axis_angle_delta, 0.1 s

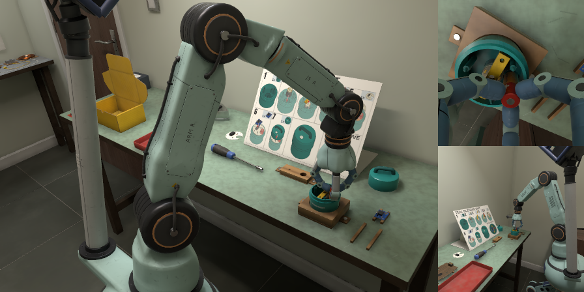R 363 -172 74, 0 1 -100, 1 -100 -1, 14, tips 0 -15 132, 13 6 132, -13 7 132. Base. Camera -364 -526 687, 60 63 -50, 68 -73 -10

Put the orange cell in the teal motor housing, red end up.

position: 0.0 0.0 0.0; rotation: -0.28 -0.95 0.16 0.1; gripper: 0.0; thumb: 0.0 0.4 -0.2; index: -0.6 -0.3 -0.4; middle: 0.5 -0.3 -0.3
base: 0.0 0.0 0.0
